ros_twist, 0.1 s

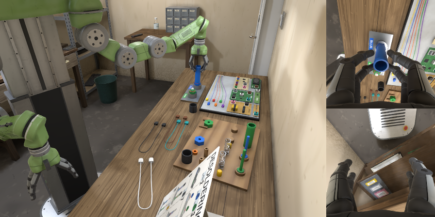R 272 -145 795, 0 0 -100, 9 100 0, 126, tips 18 -74 147, 18 74 147, -18 74 147, -18 -74 147. L 181 789 940, 0 0 -100, 84 54 0, 28, tips 20 22 146, 18 -22 146, -18 -17 145, -18 21 146. Base. Camera 959 -232 1427, -63 58 -51, 69 72 -3

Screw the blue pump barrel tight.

right_twist: {linear: {x: 0.000, y: 0.000, z: 0.000}, angular: {x: 0.00, y: 0.00, z: 0.00}}
right_gripper: {position: 0.126}
right_thumb: {thumb_x: 0.000, thumb_y: 0.000, thumb_z: 0.000}
right_index: {index_x: 0.000, index_y: 0.000, index_z: 0.000}
right_middle: {middle_x: 0.000, middle_y: 0.000, middle_z: 0.000}
right_ring: {ring_x: 0.000, ring_y: 0.000, ring_z: 0.000}
left_twist: {linear: {x: 0.000, y: 0.000, z: 0.000}, angular: {x: 0.00, y: 0.00, z: 0.00}}
left_gripper: {position: 0.053}
left_thumb: {thumb_x: 0.000, thumb_y: 0.000, thumb_z: 0.000}
left_index: {index_x: 0.000, index_y: 0.000, index_z: 0.000}
left_middle: {middle_x: 0.000, middle_y: 0.000, middle_z: 0.000}
left_ring: {ring_x: 0.000, ring_y: 0.000, ring_z: 0.000}
cmd_vel: {linear: {x: 0.000, y: 0.000}, angular: {z: 0.00}}
